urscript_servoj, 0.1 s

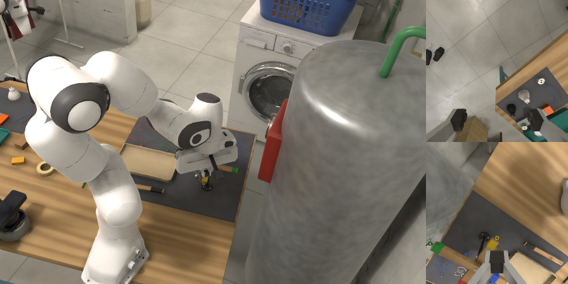R joints -44 -25 11 168 -6 41 -70, 309 -549 185, -14 -9 -99, -64 76 2, 0. L joints -64 68 85 96 -69 79 -188, 722 419 227, 6 -2 -100, -62 -79 -2, 80. Camera -525 -775 1218, 68 17 -72, 32 -95 7
servoj([-0.7653, -0.4420, 0.1941, 2.9319, -0.1014, 0.7139, -1.2156]) # right
rq_move(255) # right
servoj([-1.1253, 1.1798, 1.4811, 1.6839, -1.1991, 1.3841, -3.2881]) # left
rq_move(0) # left

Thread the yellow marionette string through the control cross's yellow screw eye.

sync()
